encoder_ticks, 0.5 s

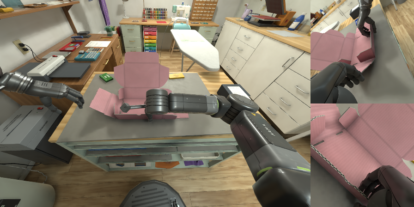R joints 82 27 -77 119 47 -100 83, 455 -43 30, -9 -1 -100, 100 1 -9, 17, tips 15 31 123, 20 65 125, 4 61 125, -12 62 121, -27 62 109. L joints 87 66 -64 94 115 -79 -48, 489 294 118, 1 -3 -100, -25 97 -4, 66, tips 15 -7 124, 21 -87 125, 4 -88 125, -12 -88 122, -28 -93 108. Torso joints 186. Base. Head -9 39. Camera 156 -12 467, 66 -12 -74, -16 -99 3
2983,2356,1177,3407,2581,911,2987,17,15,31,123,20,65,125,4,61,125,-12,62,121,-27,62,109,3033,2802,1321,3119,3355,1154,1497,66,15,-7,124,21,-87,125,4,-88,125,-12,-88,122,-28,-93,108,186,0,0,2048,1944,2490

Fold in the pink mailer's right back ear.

3039,2350,1204,3414,2649,878,2993,35,15,22,125,21,72,126,4,72,125,-12,72,121,-28,74,109,3092,2811,1274,3314,3185,1281,1926,41,15,-16,124,21,-75,125,4,-77,125,-12,-75,122,-27,-80,109,186,0,0,2048,1944,2490
